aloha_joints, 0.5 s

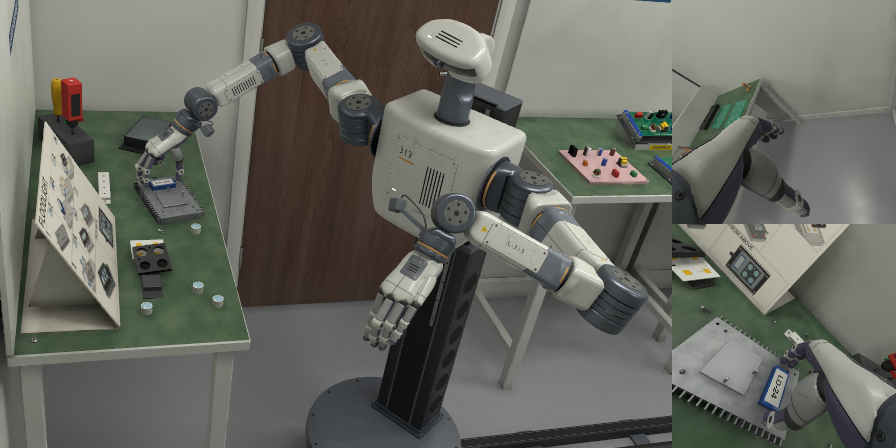R joints 71 121 -99 103 95 -26 1, 288 -664 44, 1 2 -100, 93 -36 0, 76, tips 15 2 124, 24 92 126, 6 93 125, -10 40 66, -22 39 59. L joints 89 57 -69 120 67 -90 59, 524 217 245, 0 0 -100, -100 0 0, 96, tips 15 12 123, 21 -106 124, 4 -106 125, -13 -107 122, -28 -104 102. Torso joints 684. Base. Camera 1523 749 1130, -70 -48 -53, -63 76 14
[1.554, 0.989, -1.200, 2.093, 1.171, -1.573, 1.038, 1.00, 0.015, 0.012, 0.123, 0.021, -0.106, 0.124, 0.004, -0.106, 0.125, -0.013, -0.107, 0.122, -0.028, -0.104, 0.102, 1.236, 2.106, -1.732, 1.790, 1.662, -0.450, 0.022, 0.79, 0.015, 0.002, 0.124, 0.024, 0.092, 0.126, 0.006, 0.093, 0.125, -0.010, 0.040, 0.066, -0.022, 0.039, 0.059, 0.684, 0.000, 0.000, 0.000]

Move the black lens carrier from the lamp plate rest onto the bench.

[1.554, 0.988, -1.201, 2.091, 1.171, -1.572, 1.037, 1.00, 0.015, 0.012, 0.123, 0.021, -0.106, 0.124, 0.004, -0.106, 0.125, -0.013, -0.107, 0.122, -0.028, -0.104, 0.102, 1.416, 2.070, -1.693, 1.710, 1.998, -0.741, -0.544, 0.93, 0.015, -0.005, 0.124, 0.024, 0.099, 0.126, 0.006, 0.099, 0.125, -0.010, 0.040, 0.065, -0.022, 0.039, 0.060, 0.684, 0.000, 0.000, 0.000]
